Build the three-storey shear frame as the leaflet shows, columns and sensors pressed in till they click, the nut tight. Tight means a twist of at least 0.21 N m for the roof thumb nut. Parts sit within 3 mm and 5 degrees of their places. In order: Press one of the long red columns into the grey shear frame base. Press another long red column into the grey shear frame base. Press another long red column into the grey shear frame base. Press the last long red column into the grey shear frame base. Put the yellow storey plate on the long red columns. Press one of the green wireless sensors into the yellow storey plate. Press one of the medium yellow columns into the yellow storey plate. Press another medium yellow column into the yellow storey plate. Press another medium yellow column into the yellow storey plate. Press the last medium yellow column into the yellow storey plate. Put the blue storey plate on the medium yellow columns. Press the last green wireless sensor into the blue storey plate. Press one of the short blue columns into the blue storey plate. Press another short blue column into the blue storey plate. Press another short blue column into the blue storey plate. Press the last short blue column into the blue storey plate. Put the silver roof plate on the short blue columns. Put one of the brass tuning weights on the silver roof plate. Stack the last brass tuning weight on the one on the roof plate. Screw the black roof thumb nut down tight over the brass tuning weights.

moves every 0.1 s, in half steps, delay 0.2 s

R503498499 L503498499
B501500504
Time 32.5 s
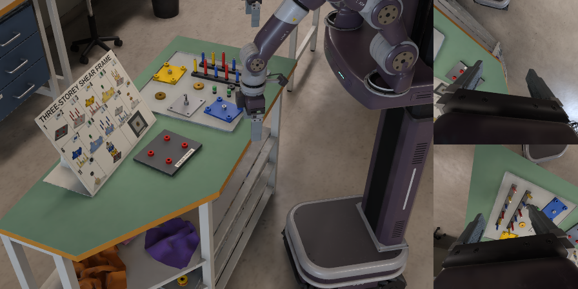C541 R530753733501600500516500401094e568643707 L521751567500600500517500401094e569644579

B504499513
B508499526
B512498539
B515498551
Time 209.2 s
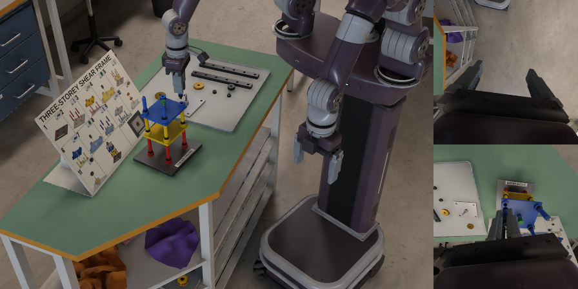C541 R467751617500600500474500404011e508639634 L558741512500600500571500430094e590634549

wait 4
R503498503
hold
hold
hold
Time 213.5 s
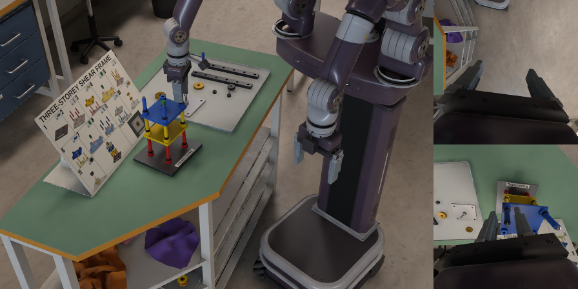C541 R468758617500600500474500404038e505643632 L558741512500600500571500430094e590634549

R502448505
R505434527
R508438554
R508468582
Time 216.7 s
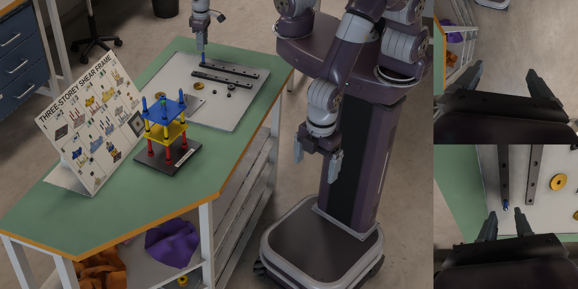C541 R481788746500600499474500404038e509677712 L558741512500600500571500430094e590634549

hold
hold
hold
R501498498
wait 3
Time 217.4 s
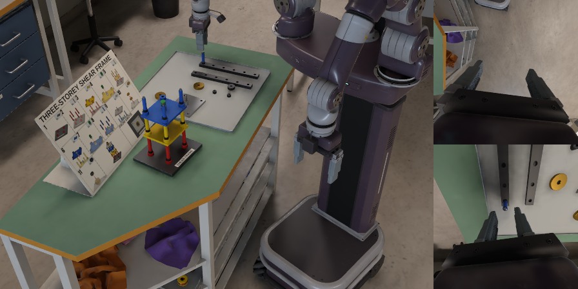C541 R481789746500600500474500404038e509677712 L558741512500600500571500430094e590634549

R502522501
R504544501
R504554501
R502552501
R501538498
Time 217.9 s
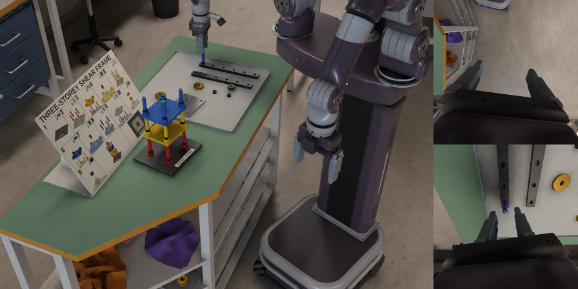C541 R481793746501600499474500404038e508681712 L558741512500600500571500430094e590634549

R503522499
R503508499
hold
hold
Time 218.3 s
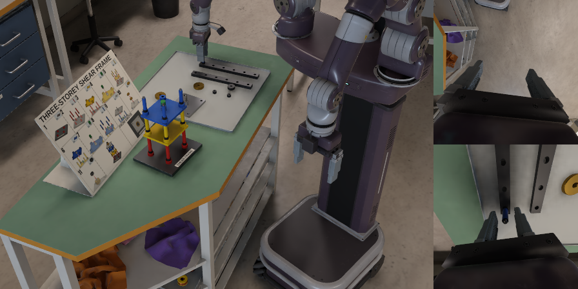C541 R481802746500600499474500404038e508689713 L558741512500600500571500430094e590634549

R502498501502502501462
hold
R500498500500500500500
hold
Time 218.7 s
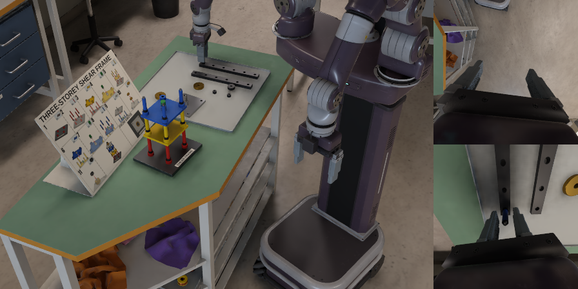C541 R481803746500600500473500404017e508690713 L558741512500600500571500430094e590634549

hold
hold
R501474496
R500452487
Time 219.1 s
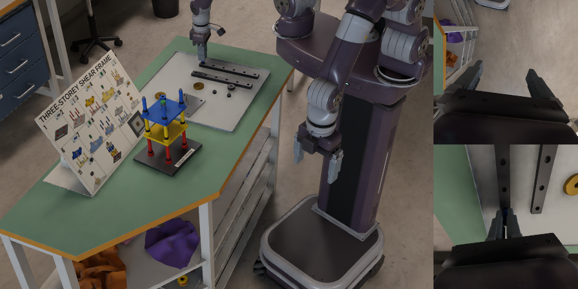C541 R481803746500600500473500404011e508690713 L558741512500600500571500430094e590634549

R491444454
R484450422
R480454403
R480456399
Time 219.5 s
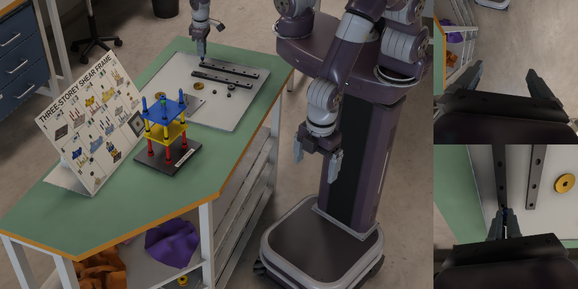C541 R480795742500600501473500404011e507681711 L558741512500600500571500430094e590634549

R478458398
R479458396
R480458397
R480456399
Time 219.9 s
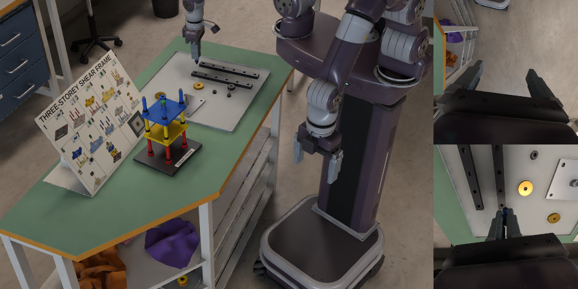C541 R475786722500600501473501404011e502668699 L558741512500600500571500430094e590634549

R480456399
R480456399
R480458399
R479458396
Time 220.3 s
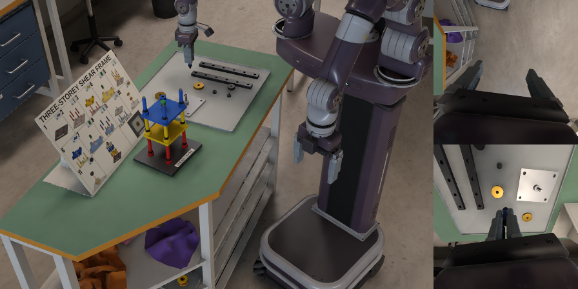C541 R470777701500600501473501404011e499658684 L558741512500600500571500430094e590634549

R479456396
R480456397497500501500
R480456397
R480456399
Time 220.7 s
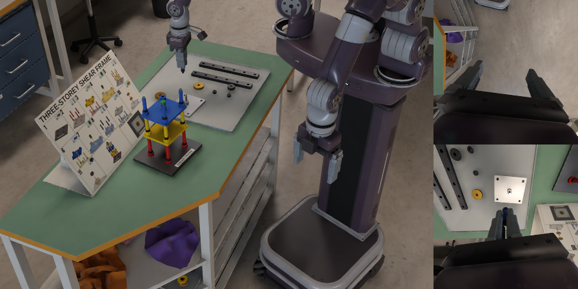C541 R465769680500600501473501404011e498651670 L558741512500600500571500430094e590634549

R480456399
R480456399
R478458398
R478460398
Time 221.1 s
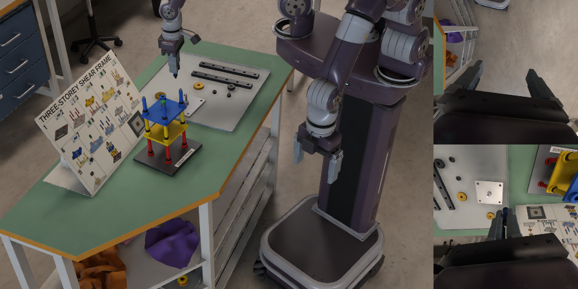C541 R460760659500600501473501404011e500645656 L558741512500600500571500430094e590634549

R480468403
R483478413
R487488431
R491496454
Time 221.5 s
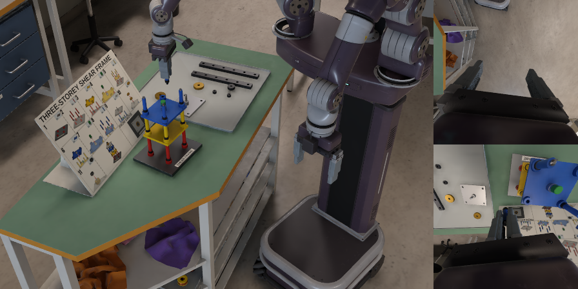C541 R454752638500600501473501404011e501643645 L558741512500600500571500430094e590634549

R496498477
hold
hold
hold
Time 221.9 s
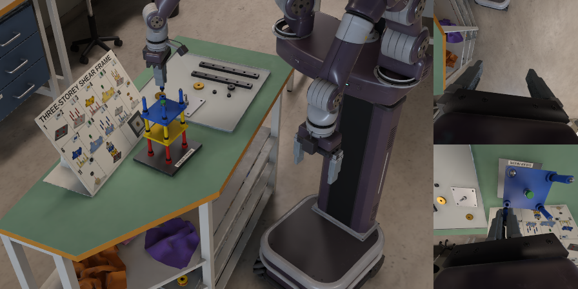C541 R452751627500600501473501404011e500644639 L558741512500600500571500430094e590634549

hold
hold
hold
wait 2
R504498501
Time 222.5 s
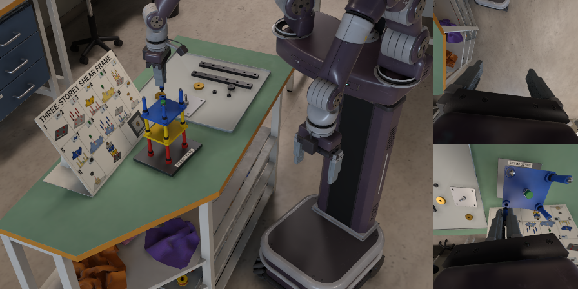C541 R452751627500600500473500404011e500644639 L558741512500600500571500430094e590634549

hold
R504498501
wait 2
R503510499
R501520496
R501522496
R503516499
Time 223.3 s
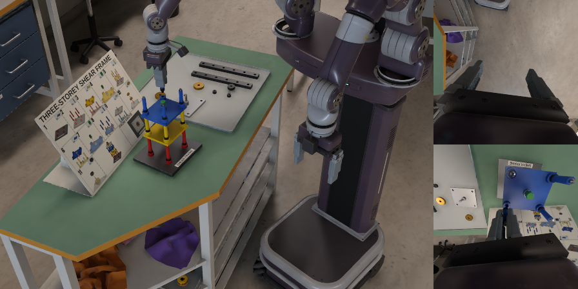C541 R452753627500600501473501404011e500645639 L558741512500600500571500430094e590634549

R502514501
R502514501
R504510501
hold
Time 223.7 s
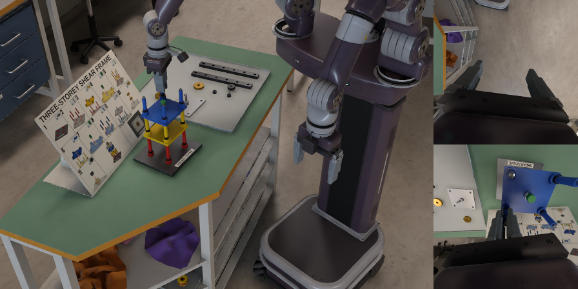C541 R452757627500600500473500404011e498648638 L558741512500600500571500430094e590634549

hold
R502502501
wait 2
R504512501
R504520501
R504522501
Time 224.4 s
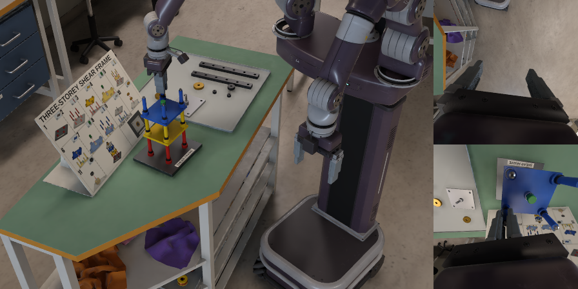C541 R452757627500600500473500404011e498648638 L558741512500600500571500430094e590634549

R506518502
R506512502
R506504502
R506496502
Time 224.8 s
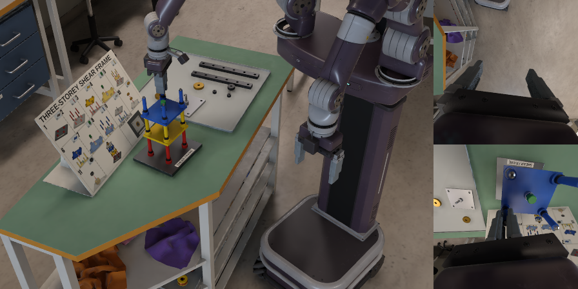C541 R452758627499600500473500404011e497649638 L559741512500600500571500430094e590634549

R506492502
R504490501
hold
hold
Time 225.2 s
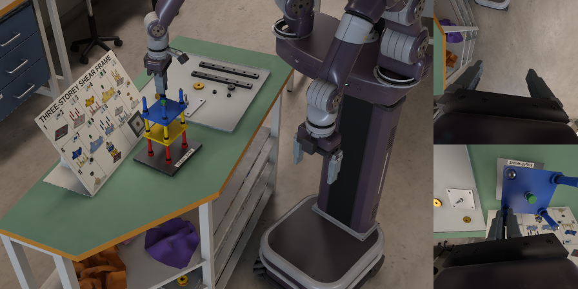C541 R452757627500600501473501404011e498648638 L558741512500600500571500430094e590634549

hold
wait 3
R504498501
R504502501498500499527
hold
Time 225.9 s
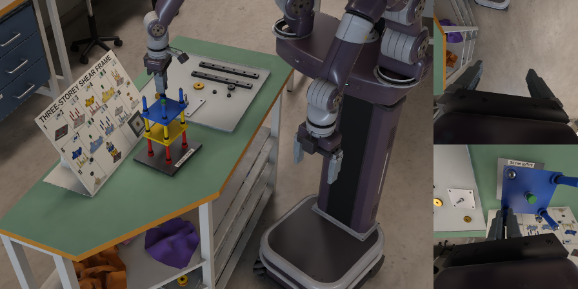C541 R452757627500600501473501404011e498648638 L558741512500600500571500430094e590634549

hold
R503498499
R503500499
hold
hold
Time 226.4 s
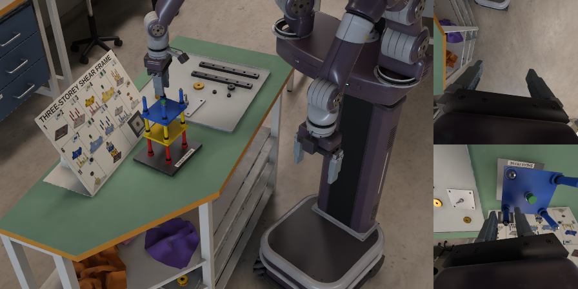C541 R452757627500600500473500404038e498648638 L558741512500600500571500430094e590634549

hold
R502476501500500500504
R502452505
R509436522499498502500
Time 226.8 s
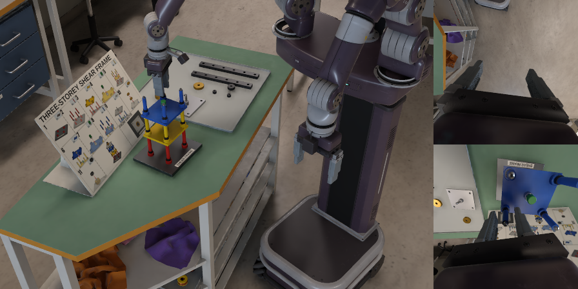C541 R452757627500600500473500404038e498648638 L558741512500600500571500430094e590634549

R516438544500496500500
R521474570500494500500
R524520586501494498500
R523554583501496498500
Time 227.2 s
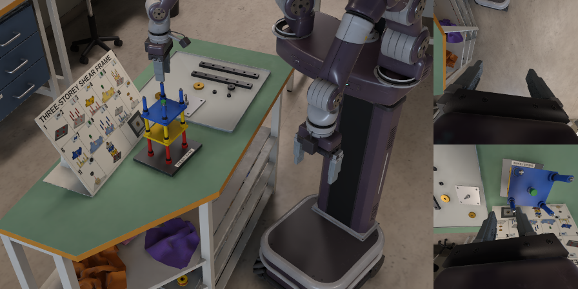C541 R454745633499600500475500403042e503641642 L558741512500600500571500430094e590634549

R519570575500496500500
R519580569502494501500
R520580567502494501500
R520580567502496501500
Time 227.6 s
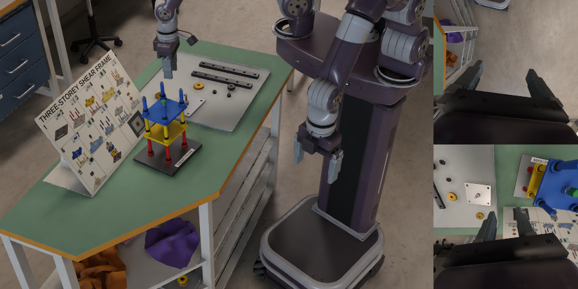C541 R458757649500600499478499402042e501643650 L558741512500600500571500430094e590634549

R519582569502496501500
R520582567502496501500
R521582565502494501500
R517574559
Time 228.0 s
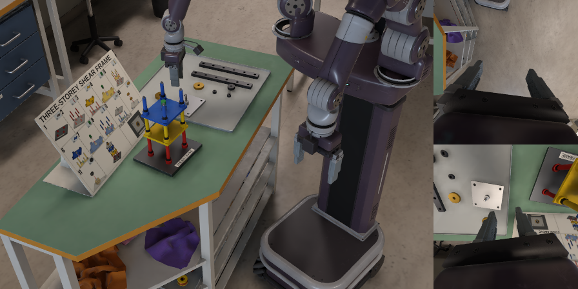C541 R462775663501600500482500402042e495653659 L558741512500600500571500430094e590634549

R517564553501496503500
R513546541
R510532529
R507516515
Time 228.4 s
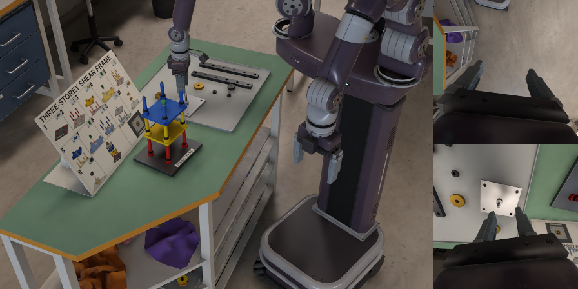C541 R466790675501600499485499401042e490666668 L558741512500600500571500430094e590634549

hold
hold
R503498499500498500500
hold
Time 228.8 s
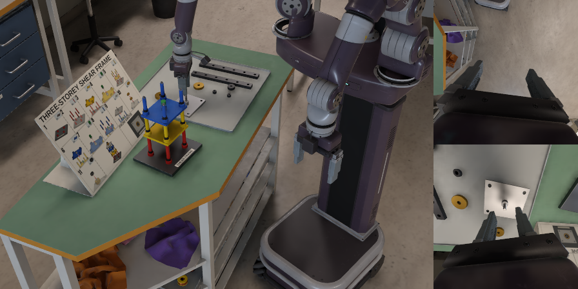C541 R466793678500600500485500401042e490670671 L558741512500600500571500430094e590634549

hold
R506524502
R507548505500498500500
R505560504
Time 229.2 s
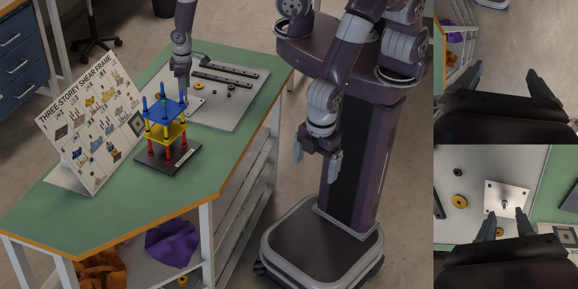C541 R466793678500600500486500401042e490670671 L558741512500600500571500430094e590634549

R504558501
R504544500
R504526500
R503510499
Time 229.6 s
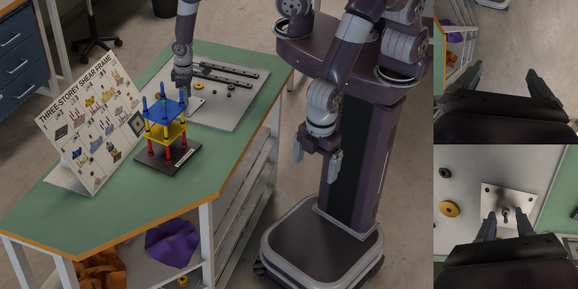C541 R467806678501600500487500401042e487681672 L558741512500600500571500430094e590634549

hold
hold
R502498501500500500460
R502498501500500500460
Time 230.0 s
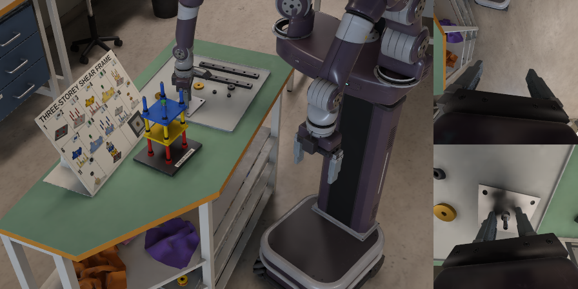C541 R467808678500600500487500401042e487684672 L558741512500600500571500430094e590634549

R502498501500500500476
hold
hold
hold
hold
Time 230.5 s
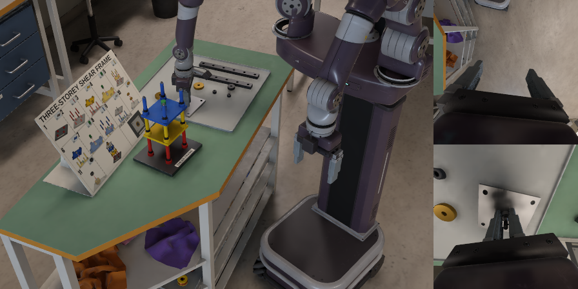C541 R467808678501600500487500401017e487684672 L558741512500600500571500430094e590634549

R503472499
R500442494
R498416478
R497400463
R494392453500500500500
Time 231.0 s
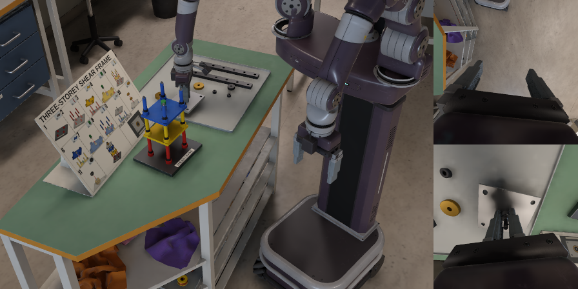C541 R467801677500600500487500401017e488679672 L558741512500600500571500430094e590634549

R493394449500502500500
R494394447
R494394447
R493394449
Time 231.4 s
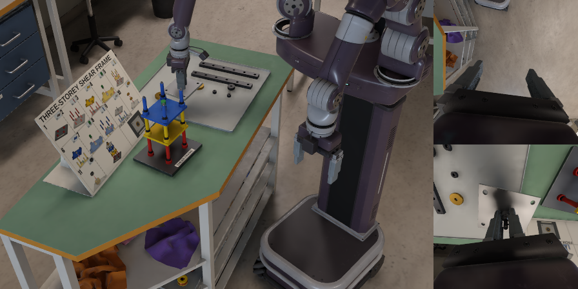C541 R465780667500600501486501401017e492660664 L558741512500600500571500430094e590634549

R493394449
R493394444498502499500
R491398437
R488418423
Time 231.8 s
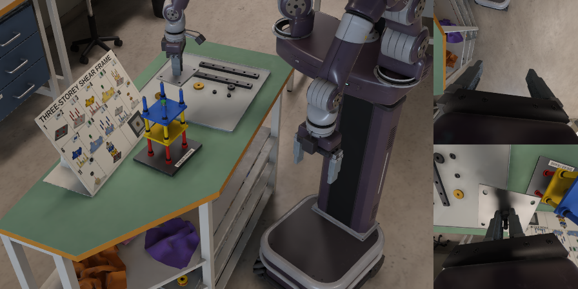C541 R463758656500600501486501401017e501644656 L558741512500600500571500430094e590634549

R486438410
R485464403
R486484405498502499500
R489496426
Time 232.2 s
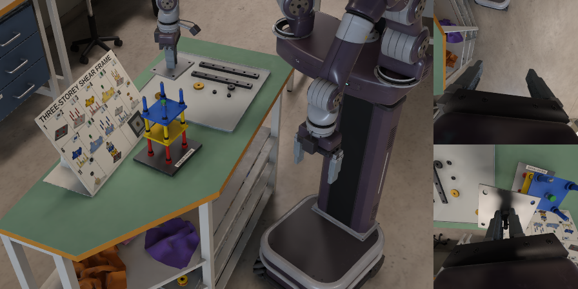C541 R460743640500600501485501401017e508636648 L558741512500600500571500430094e590634549

R493496450
R497494473
hold
hold
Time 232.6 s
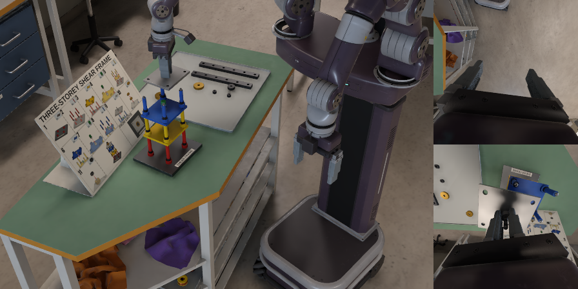C541 R457742626501600500484500401017e506638640 L558741512500600500571500430094e590634549

hold
hold
hold
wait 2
R499498480
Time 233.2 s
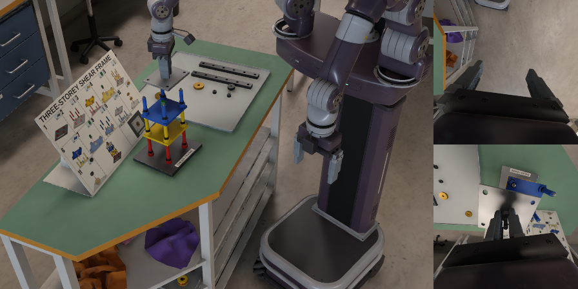C541 R457742625500600500484500401017e506638639 L558741512500600500571500430094e590634549

R494502457
R490504439
R491504437
R494510457
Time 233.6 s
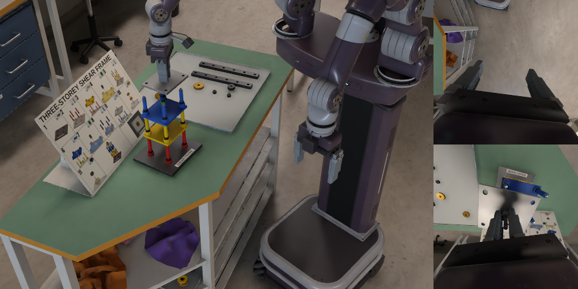C541 R455743620501600500484500401017e505639637 L558741512500600500571500430094e590634549

R500518483
R503520499
R503516503
R502508501
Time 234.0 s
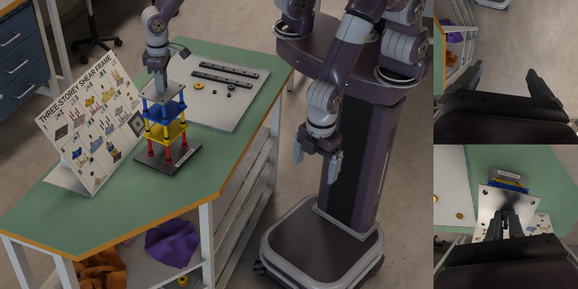C541 R454746612500600500484500401017e503643632 L558741512500600500571500430094e590634549

hold
hold
hold
hold
R502498501
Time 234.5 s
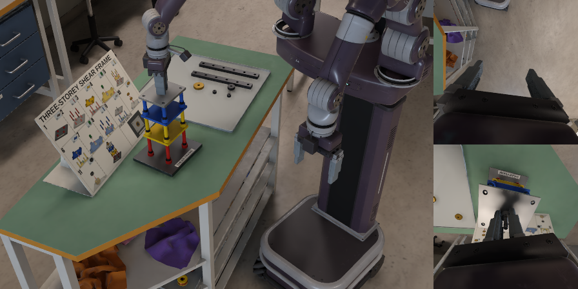C541 R454748612500600500484500401017e502645631 L558741512500600500571500430094e590634549

R504500501499500502525
hold
R504498501500500500500
hold
hold
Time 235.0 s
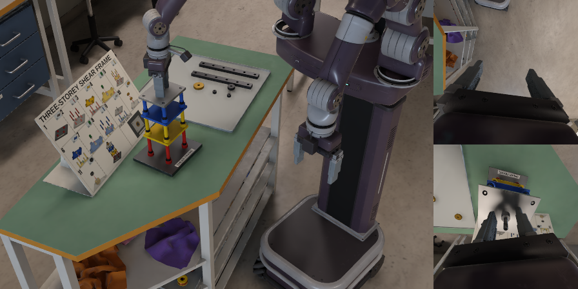C541 R454748612500600500484500401042e502644632 L558741512500600500571500430094e590634549

hold
R502474501500500500518
R500450504
R499430519
R496428539
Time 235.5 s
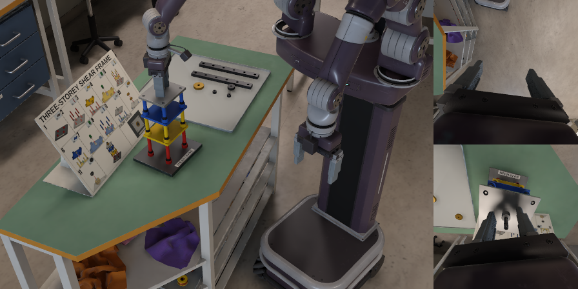C541 R454746612500600500484500401059e503643632 L558741512500600500571500430094e590634549

R490458567500502500500
R486500591500504500500
R483534598500504500500
R482552596502504501500
